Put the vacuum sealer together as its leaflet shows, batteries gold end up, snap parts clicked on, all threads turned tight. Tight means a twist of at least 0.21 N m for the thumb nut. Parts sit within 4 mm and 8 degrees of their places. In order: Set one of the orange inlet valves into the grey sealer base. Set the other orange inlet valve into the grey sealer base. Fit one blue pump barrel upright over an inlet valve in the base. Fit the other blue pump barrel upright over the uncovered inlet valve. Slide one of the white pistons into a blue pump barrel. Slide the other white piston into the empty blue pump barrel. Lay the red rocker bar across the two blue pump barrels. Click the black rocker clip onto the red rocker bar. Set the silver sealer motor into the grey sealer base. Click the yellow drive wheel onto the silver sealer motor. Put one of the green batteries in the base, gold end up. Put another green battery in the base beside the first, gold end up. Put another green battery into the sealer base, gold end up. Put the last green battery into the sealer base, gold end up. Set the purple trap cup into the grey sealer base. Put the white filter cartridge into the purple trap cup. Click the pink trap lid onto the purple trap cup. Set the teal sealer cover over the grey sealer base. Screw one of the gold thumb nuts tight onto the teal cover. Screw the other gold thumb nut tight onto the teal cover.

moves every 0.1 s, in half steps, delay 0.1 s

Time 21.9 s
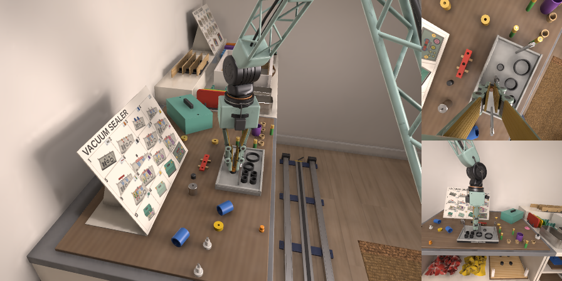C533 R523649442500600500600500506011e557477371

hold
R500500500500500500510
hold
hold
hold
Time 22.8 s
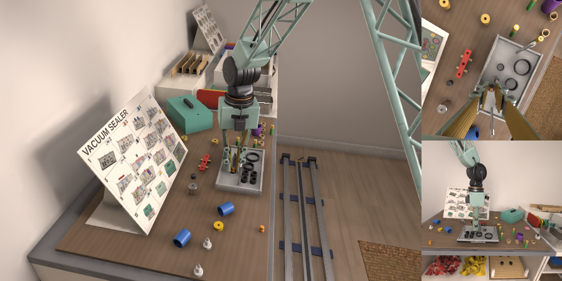C533 R523649442500600500600500506021e557477371

hold
hold
hold
R500486500
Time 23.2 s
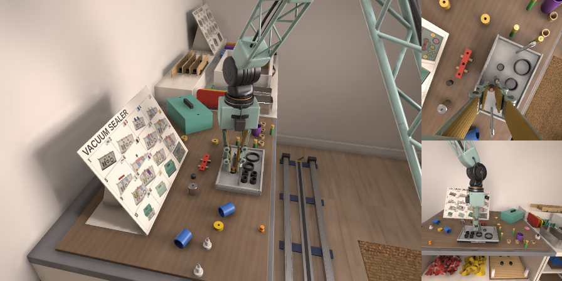C533 R523649442500600500600500506021e557477371

R500468500
R500436500
R501412498500500500507
R503400484
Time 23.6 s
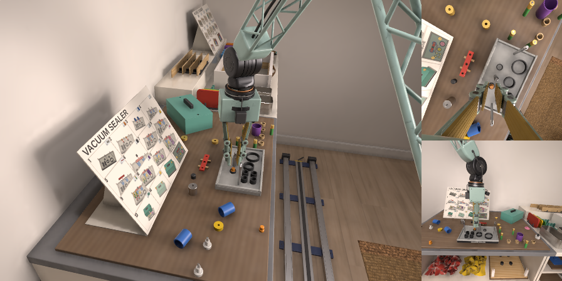C533 R523637442500600501600500506022e560472364

R509410463
R519438430
R528464400
R534486379
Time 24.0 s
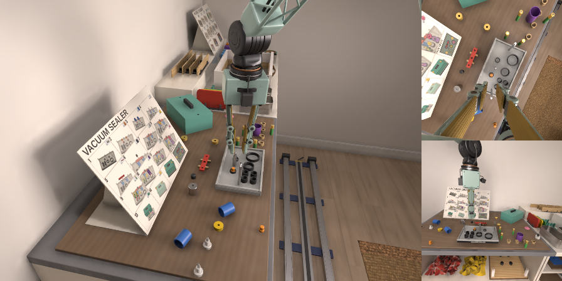C533 R527623429499600501600501506028e566461348

R536496371
R535500370
R535502370
R535508375
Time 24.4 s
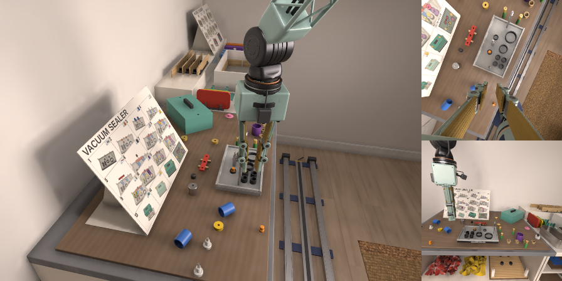C533 R534623403499600502600501506028e573453329

R533520383
R526546407
R516574438
R509596469
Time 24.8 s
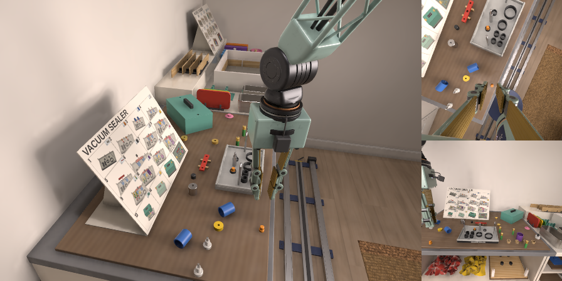C533 R539629385499600503600501506028e576450321

R503598489
R501576498
R500548500
R501522498
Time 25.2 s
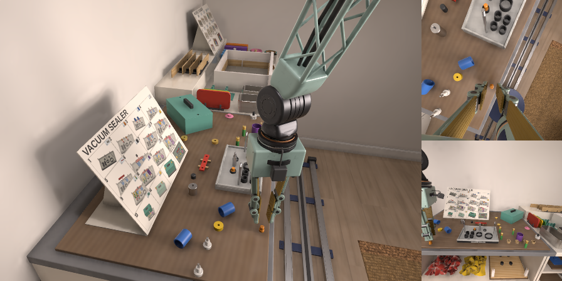C533 R540647382500600500600500506028e566457338

R500510500
hold
R500502500
hold
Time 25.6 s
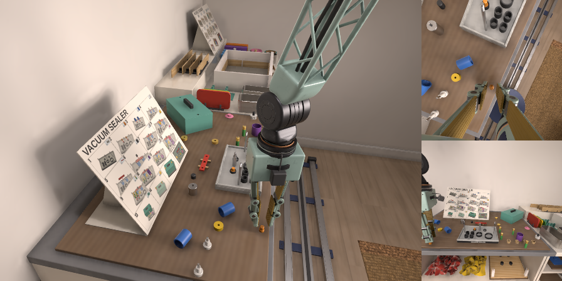C533 R540649382500600500600500506028e566458339

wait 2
R500508500
R501516498
R501520498
R501518498
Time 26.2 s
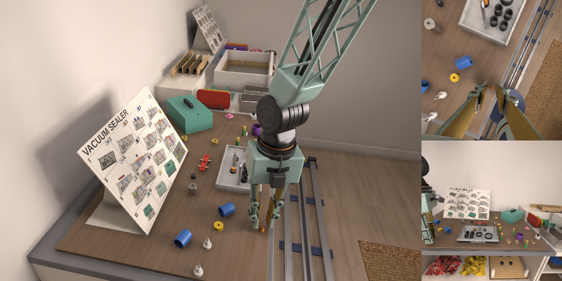C533 R540652382500600500600500506028e564459341

R500512500
R500508500
hold
hold
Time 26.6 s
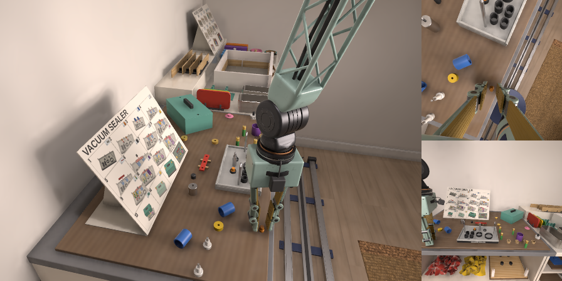C533 R540654382500600500600500506028e563460343

hold
R500500500500502500481
hold
hold
hold
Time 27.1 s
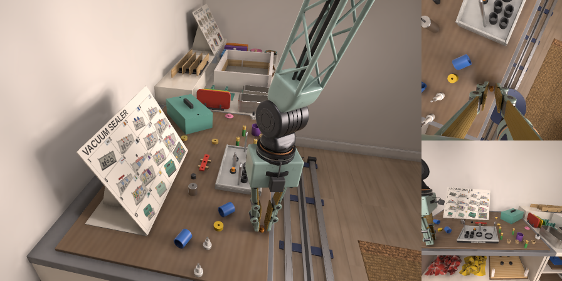C533 R540653382500600500600500505011e563460343

hold
hold
R500500500500500500497
hold
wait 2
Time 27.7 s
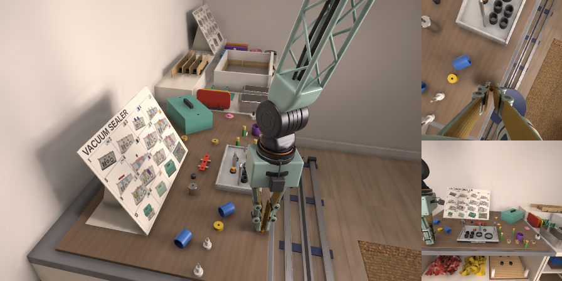C533 R540653382500600500600500505011e563460343

hold
R500488500
R500472500
R500442500
R499418502
R501396504
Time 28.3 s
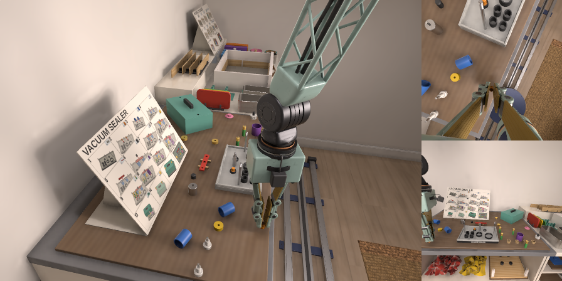C533 R540645382500600500600500505011e569455333

R498392514
R492408539
R488434567
R483466597
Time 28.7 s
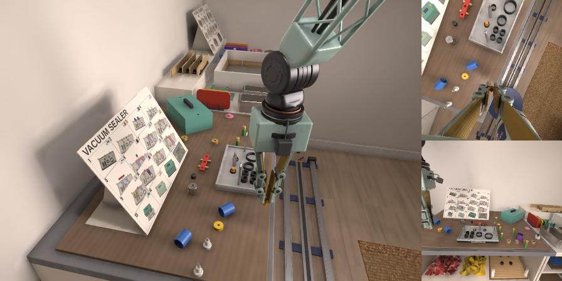C533 R539625387499600501600501505011e577450321

R482486616
R479500625
R479502627
R479502625
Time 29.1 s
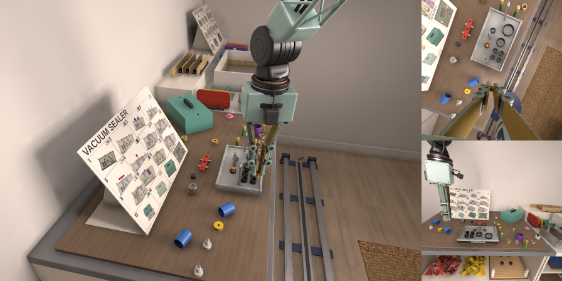C533 R536621407500600499600500505011e573454333

R479504627
R481502626
R481504626
R482508624
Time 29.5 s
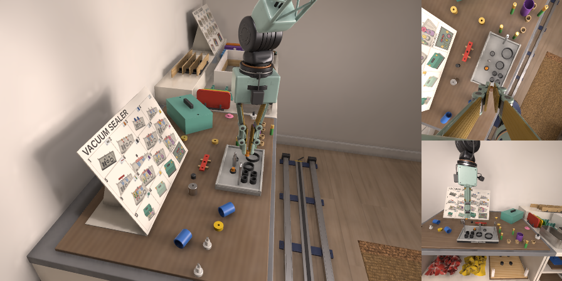C533 R531621436500600498600500505011e567465355

R482518618
R485542593
R489564564
R494584534
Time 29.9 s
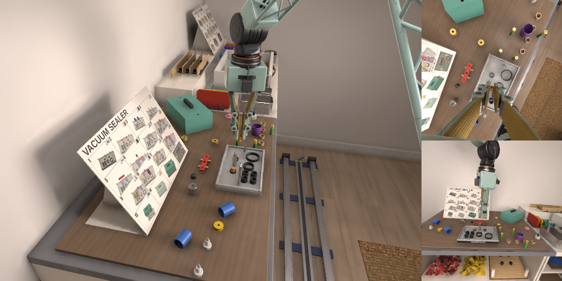C533 R528627457500600497600500505011e563476371

R498586512
R502570501
R502544501
R500524500
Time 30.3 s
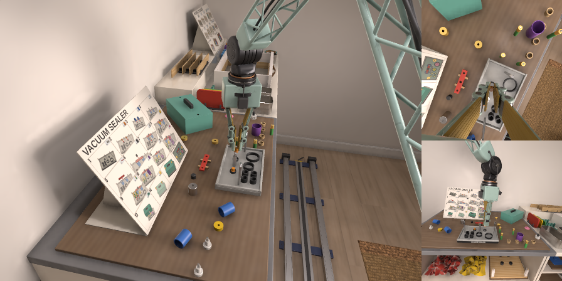C533 R527642460500600499600500505011e560481378

R500516500
R500510500
R500506500
hold
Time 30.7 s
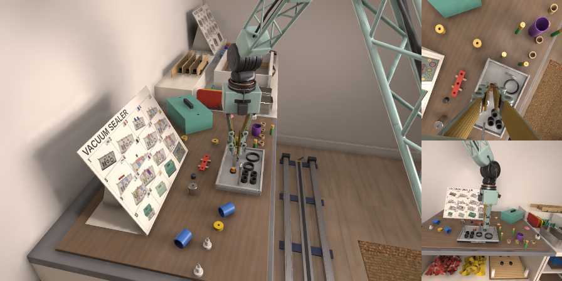C533 R527645460500600500600500505011e560482379

R500502500
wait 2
R500504500
R500506500
R500508500
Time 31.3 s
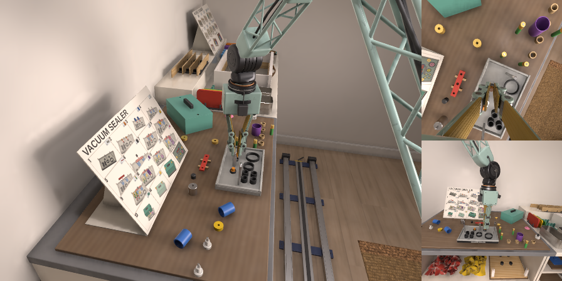C533 R527646460500600500600500505011e560482379

R500506500
R500508500
R500510500
R500510500
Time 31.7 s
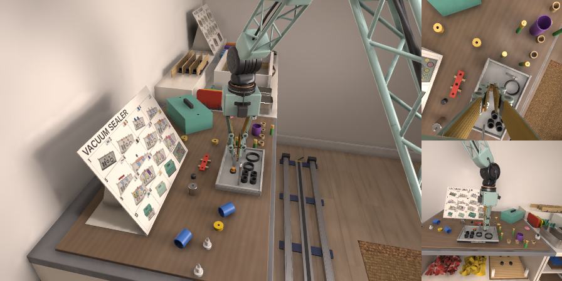C533 R527648460500600500600500505011e559483380

R500510500
hold
hold
R500502500500498500510
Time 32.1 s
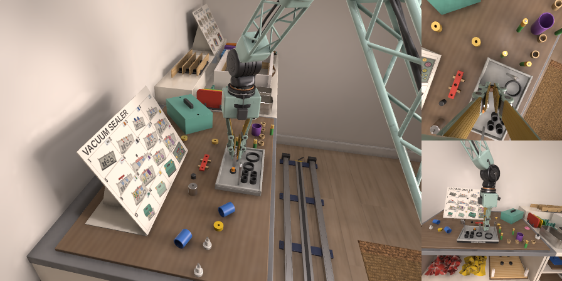C533 R527649460500600500600500505011e559484380

hold
hold
hold
hold
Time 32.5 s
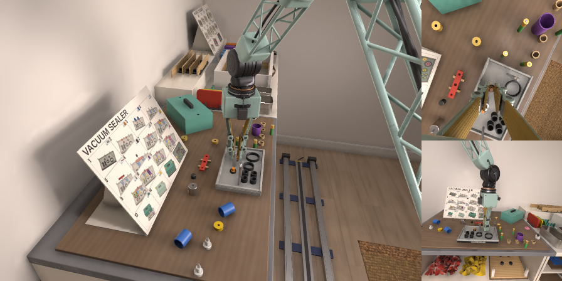C533 R527649460500600500600500506021e559484380

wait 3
R500486500
R500468500501502498528
R500440500
R499420498502502499500
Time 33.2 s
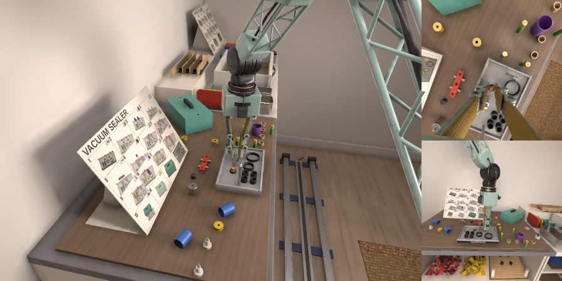C533 R527645460500600500600500505021e560481377

R494412486505504497500
R483420466508508494500
R467448436513512491500
R455470407516514490500
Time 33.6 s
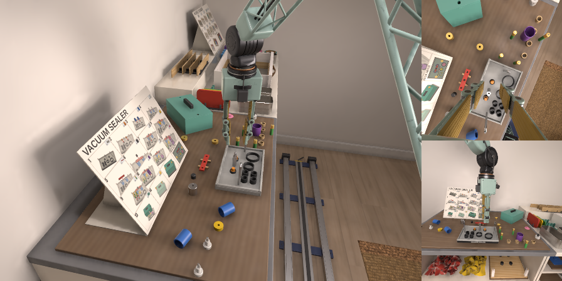C533 R525628456503600505600497501049e561471363

R447488390518514489500
R447496390520516489500
R450500395519518491500
R452500402519518491500
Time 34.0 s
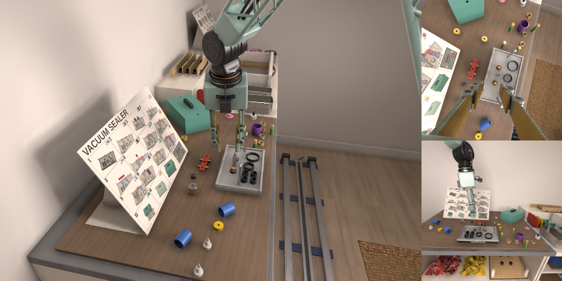C533 R514626434511597520599491489049e554463343

R455502405519516493500
R457502408519516493500
R459500408519518493500
R456500410519518493500
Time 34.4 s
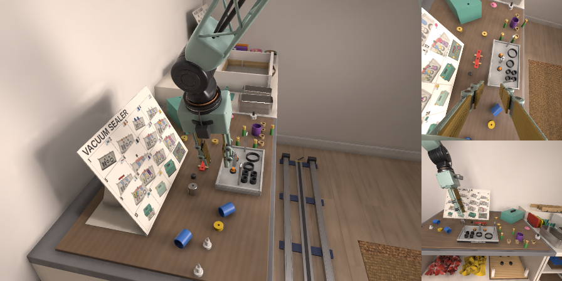C533 R505626414519592534596489476049e545460329

R456500410520516496500
R456502410520516496500
R457502408518514495500
R456502410518514495500
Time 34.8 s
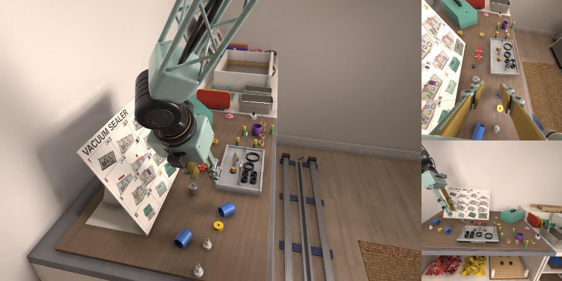C533 R496625395526585546593491463049e534461317

R457502406520514497500
R454506403520514497500
R458518410515512498500
R464534425513510498500
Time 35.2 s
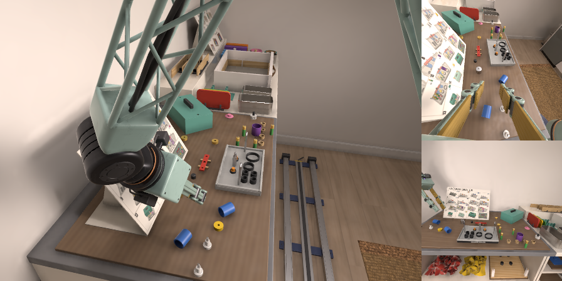C533 R486626375532576556589496454049e521465305

R477558451511510499500
R486576477509508498500
R499570496504506499500
R502550501
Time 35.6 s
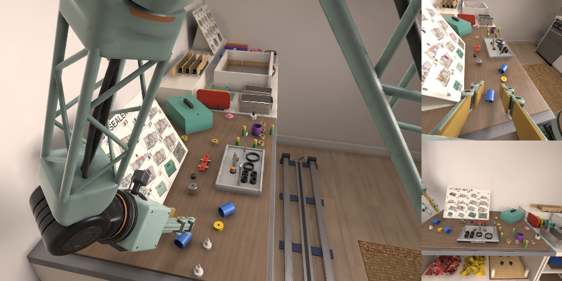C533 R482638366537570561586500449049e504476302

R502526499
R500516500
R500508500
hold
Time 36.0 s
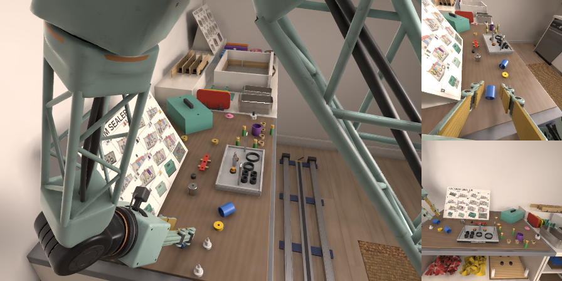C533 R482644366537570561586500448049e501478303

R500502500
R500500500500500500500
hold
hold
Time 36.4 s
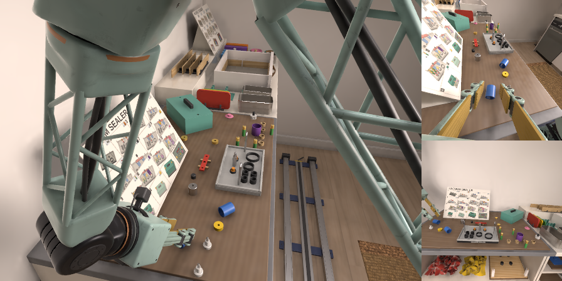C533 R482644366537571561586500448049e501478303

R500510500
R498520499
R498534499
R500542500
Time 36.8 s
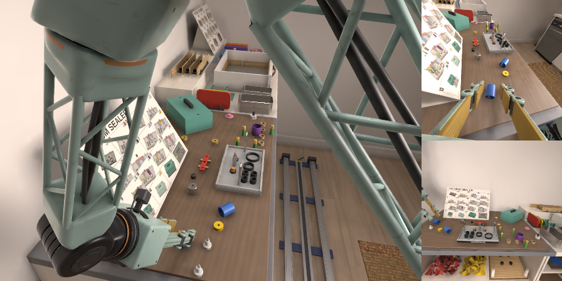C533 R482646366537571561586500448049e499479304

R500538500
R501526498
R501514498
R500508500
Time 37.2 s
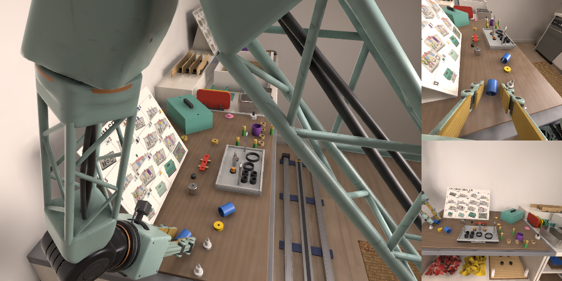C533 R482654366537570561586500448049e493485305

hold
hold
R500500500500500500460
R500500500500500500460
R500500500500500500460
